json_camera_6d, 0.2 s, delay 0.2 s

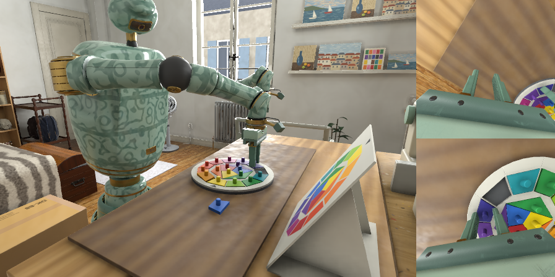R 160 79 862, 1 97 26, -48 23 -85, 32. L 223 -48 1074, 0 97 26, -6 26 -96, 32. Base. Camera 1143, -1 -96 -26
{"right": {"position": [0.160, 0.079, 0.862], "rotation": [0.877, 0.120, -0.465, -0.480, 0.232, -0.846], "gripper": 0.032}, "left": {"position": [0.223, -0.048, 1.074], "rotation": [0.998, 0.011, -0.059, -0.060, 0.259, -0.964], "gripper": 0.032}, "base": [0.000, 0.000, 0.000]}

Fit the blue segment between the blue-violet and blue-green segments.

{"right": {"position": [0.158, 0.060, 0.854], "rotation": [0.877, 0.120, -0.465, -0.480, 0.232, -0.846], "gripper": 0.032}, "left": {"position": [0.223, -0.049, 1.074], "rotation": [0.998, 0.010, -0.059, -0.060, 0.259, -0.964], "gripper": 0.032}, "base": [0.000, 0.000, 0.000]}
